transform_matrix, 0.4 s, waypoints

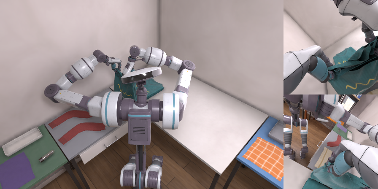R 486 134 302, 10 -9 -99, -73 67 -13, 0, tips 20 43 153, 32 61 155, 6 63 155. L 624 265 303, 10 -8 -99, -73 67 -13, 1, tips 20 -40 154, 29 -61 154, 5 -62 154. Base. Camera -788 -133 1292, 74 10 -66, 9 -99 -5
right matrix: -0.677 -0.730 0.096 0.486 -0.736 0.671 -0.088 0.134 0.000 -0.130 -0.992 0.302; gripper: 0.000; thumb: 0.020 0.043 0.153; index: 0.032 0.061 0.155; middle: 0.006 0.063 0.155
left matrix: -0.675 -0.731 0.098 0.624 -0.737 0.670 -0.082 0.265 -0.005 -0.128 -0.992 0.303; gripper: 0.001; thumb: 0.020 -0.040 0.154; index: 0.029 -0.061 0.154; middle: 0.005 -0.062 0.154
base: 0.000 0.000 0.000

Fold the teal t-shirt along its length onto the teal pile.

right matrix: -0.674 -0.738 0.027 0.505 -0.738 0.673 -0.041 0.114 0.012 -0.048 -0.999 0.330; thumb: 0.024 0.071 0.143; index: 0.029 0.044 0.147; middle: 0.006 0.054 0.150
left matrix: -0.674 -0.738 0.030 0.644 -0.739 0.673 -0.023 0.243 -0.003 -0.038 -0.999 0.331; gripper: 0.000; thumb: 0.024 -0.069 0.143; index: 0.029 -0.043 0.147; middle: 0.007 -0.054 0.150
